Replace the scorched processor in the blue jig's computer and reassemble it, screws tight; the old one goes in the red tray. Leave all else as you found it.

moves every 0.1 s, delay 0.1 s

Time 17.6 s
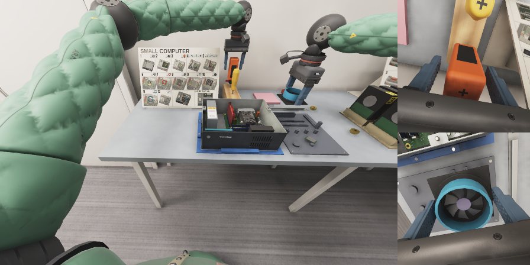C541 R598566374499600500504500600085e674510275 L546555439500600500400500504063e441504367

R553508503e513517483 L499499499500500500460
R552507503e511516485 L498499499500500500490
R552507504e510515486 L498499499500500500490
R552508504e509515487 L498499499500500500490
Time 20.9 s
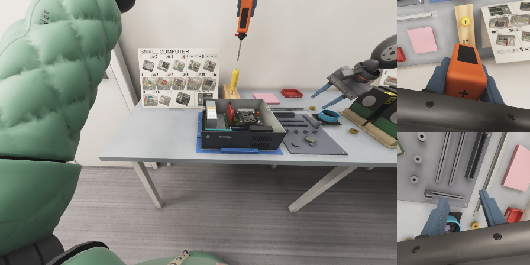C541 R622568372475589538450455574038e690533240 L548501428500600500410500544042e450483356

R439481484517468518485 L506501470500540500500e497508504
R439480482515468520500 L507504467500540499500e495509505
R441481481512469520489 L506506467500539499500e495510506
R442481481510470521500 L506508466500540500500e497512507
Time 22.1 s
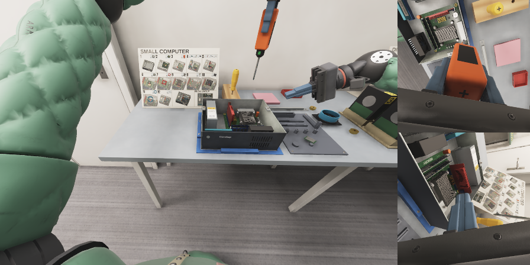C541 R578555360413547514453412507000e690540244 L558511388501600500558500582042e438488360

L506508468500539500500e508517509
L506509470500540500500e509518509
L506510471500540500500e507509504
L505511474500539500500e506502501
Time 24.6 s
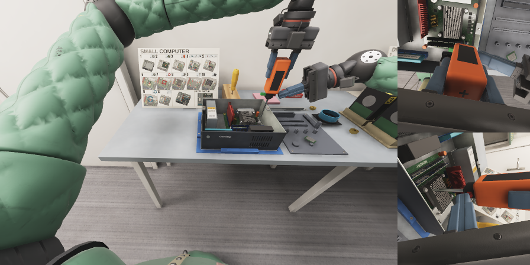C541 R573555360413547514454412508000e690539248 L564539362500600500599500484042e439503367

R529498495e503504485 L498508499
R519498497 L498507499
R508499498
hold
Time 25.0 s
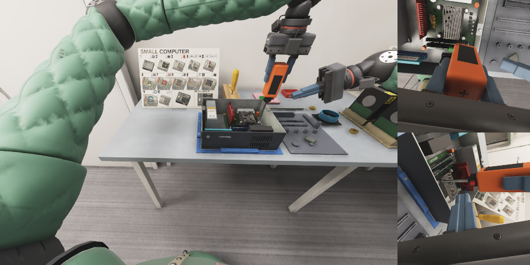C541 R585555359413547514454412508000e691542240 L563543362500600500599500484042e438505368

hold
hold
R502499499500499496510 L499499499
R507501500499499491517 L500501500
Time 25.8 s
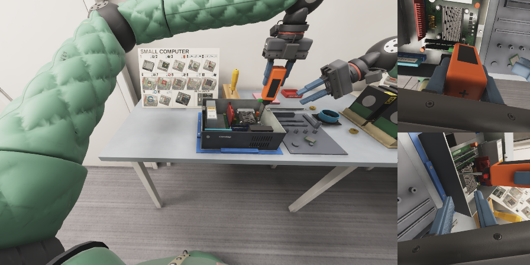C541 R594558359433573508427432509033e690536245 L564546362500600500599500484042e438506368

R537508503496496462500 L499506499
R537508504497496462513
R536506504498496465500e490477522
R531504503499497470504
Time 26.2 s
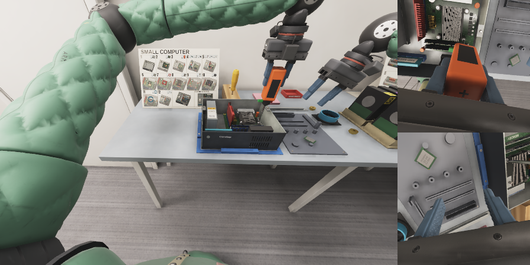C541 R610562361476597502403476507062e687527253 L564546362500600500599500484042e438507369

R523501502499498477500
R514500501499498485500
R506499500499499492500
hold
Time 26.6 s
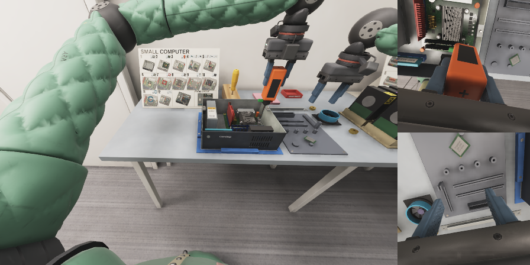C541 R617563362499600500400499504066e685522257 L564546362500600500599500484042e439507369

L499505499
hold
hold
hold
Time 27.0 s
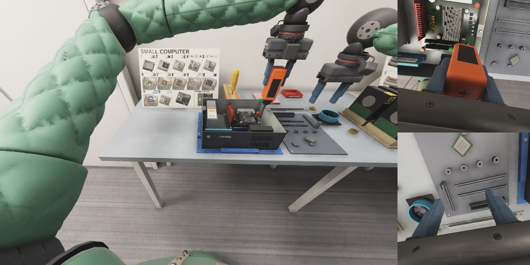C541 R617563362500600500400500504066e685522257 L564545362500600500599500484042e439506368

L499505499
hold
hold
L499505499
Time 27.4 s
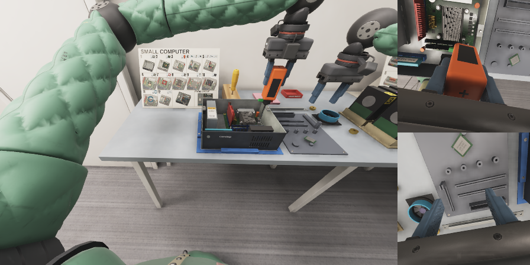C541 R617563362500600500400500504066e685522257 L564545362500600500599500484042e439506368

hold
hold
hold
hold
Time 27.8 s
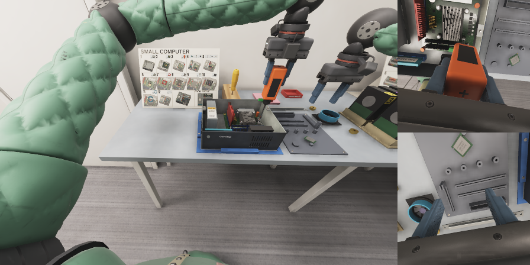C541 R617563362500600500400500504066e685522257 L564545362500600500599500484042e439506368

hold
hold
hold
hold
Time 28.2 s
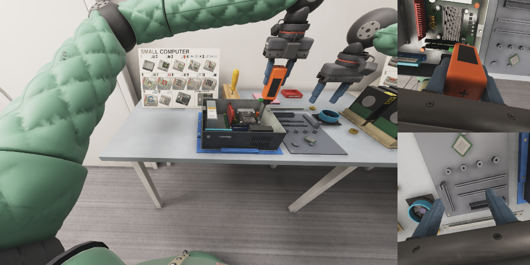C541 R617563362500600500400500504066e685522257 L564545362500600500599500484042e439506368

hold
hold
hold
hold
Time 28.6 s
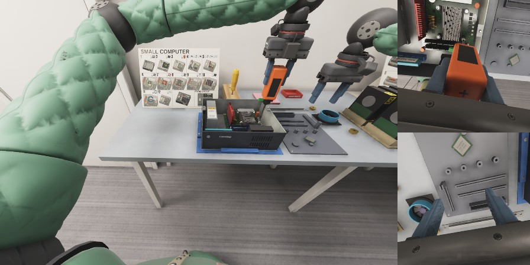C541 R617563362500600500400500504066e685522257 L564545362500600500599500484042e439506368

hold
hold
hold
hold
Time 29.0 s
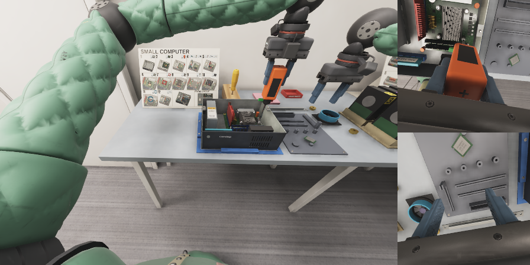C541 R617563362500600500400500504066e685522257 L564545362500600500599500484042e439506368

hold
hold
hold
hold
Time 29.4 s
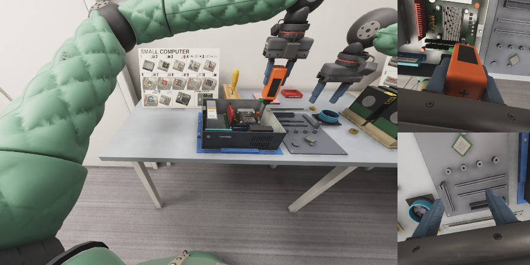C541 R617563362500600500400500504066e685522257 L564545362500600500599500484042e439506368

hold
hold
hold
L499501499
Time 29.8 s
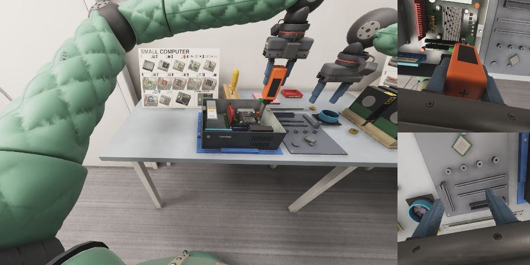C541 R617563362500600500400500504066e685522257 L564545362500600500599500484042e439506368

L498496500
L496489502e501498499
L492484505e498496499
L484486513e491499500
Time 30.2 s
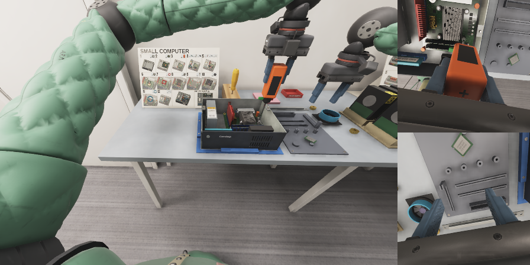C541 R617563361500600500400500504066e684522256 L562542363500600499599500484042e437505367

L476493521e483506502
L469498530e475510502
L467499533e476511502
L470499530e479511502
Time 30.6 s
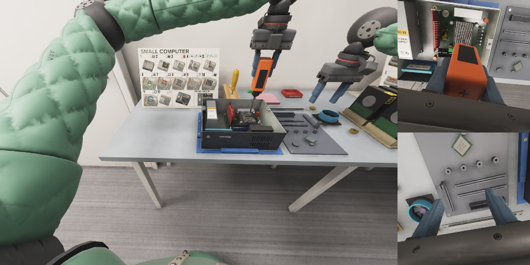C541 R617562362500600500400500504066e685522257 L553541373500600500599500484042e430506368

L478500522e486510502
L487503512e493508502
L494505504
L498504500
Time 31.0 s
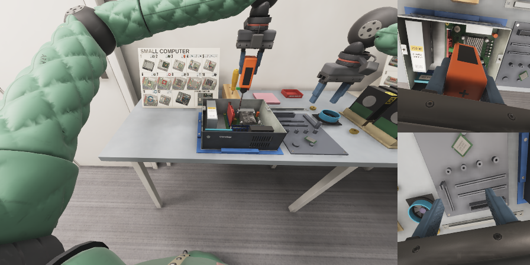C541 R617562361500600500400500504066e685522256 L546543381500600500599500484042e422509368

hold
hold
hold
L498501499
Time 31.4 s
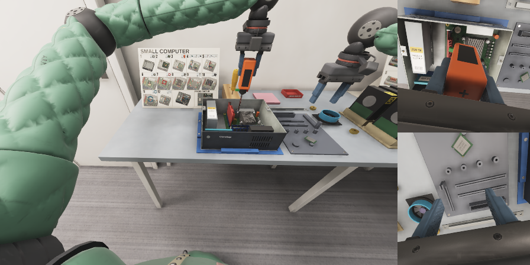C541 R617563361500600500400500504066e685522256 L546544381500600500599500484042e421509368

L498505499
L499508499
L499507499
L499506499
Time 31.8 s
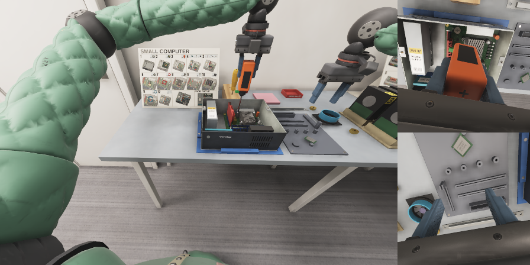C541 R617563361500600500400500504066e685522256 L546545381501600500599500484042e421511369

hold
hold
hold
hold
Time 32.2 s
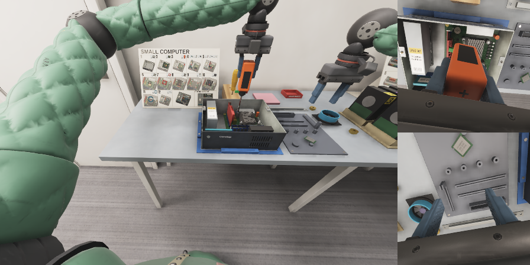C541 R617563362500600500400500504066e685522257 L546545382500600500599500484042e421511369

L499507499
hold
hold
L499507500
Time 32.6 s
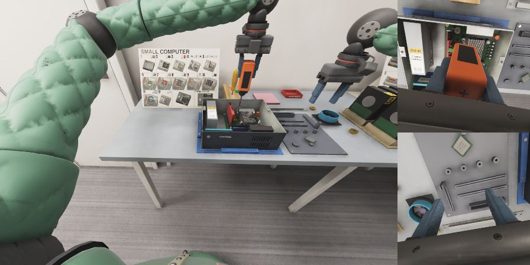C541 R617563362500600500400500504066e685522257 L546545382500600500599500484042e421511369

hold
L499507499500500500500
L499507499
L499506499
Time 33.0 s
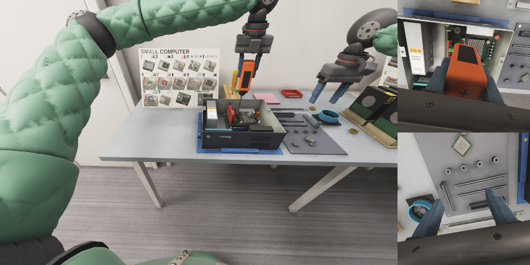C541 R617563362500600500400500504066e685522257 L546545382500600500599500484042e421511369

hold
hold
hold
hold
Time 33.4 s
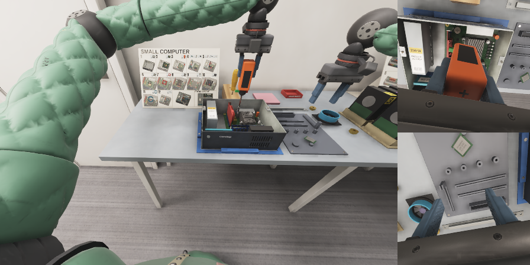C541 R617563362500600500400500504066e685522257 L546545382500600500599500484042e421510369

hold
hold
R499499500
hold
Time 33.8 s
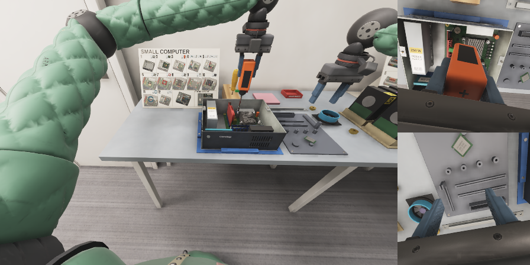C541 R617563362500600500400500504066e685522257 L546545382501600500599500484042e421510369

hold
R499498499
hold
hold
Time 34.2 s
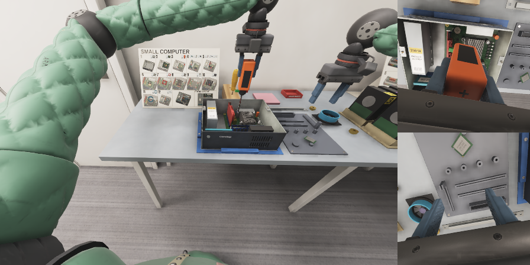C541 R617563362500600500400500504066e685522257 L546545382500600500599500484042e421510369

hold
hold
hold
hold
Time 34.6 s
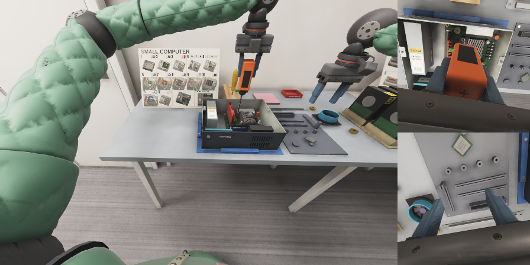C541 R617563362500600500400500504066e685522257 L546545382500600500599500484042e421510369

hold
hold
hold
hold
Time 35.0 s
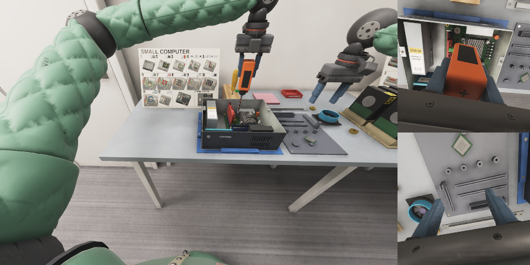C541 R617563362500600500400500504066e685522257 L546545382500600500599500484042e421510369

hold
L499501499
L499495499
L503490499
